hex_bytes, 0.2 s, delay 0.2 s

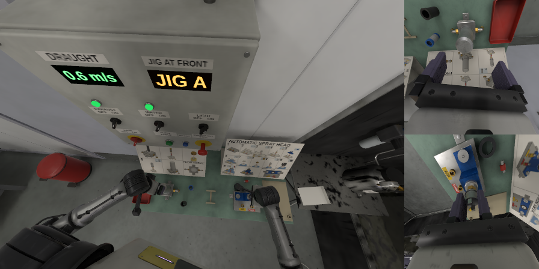R 275 801 15, 0 100 0, 22 0 98, 24. L -239 693 56, 0 100 0, -95 0 32, 94. Base. Camera 938, 0 90 44, 100 0 0

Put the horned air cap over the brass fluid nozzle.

8117EF834800800800D92800800800800800800000800800800
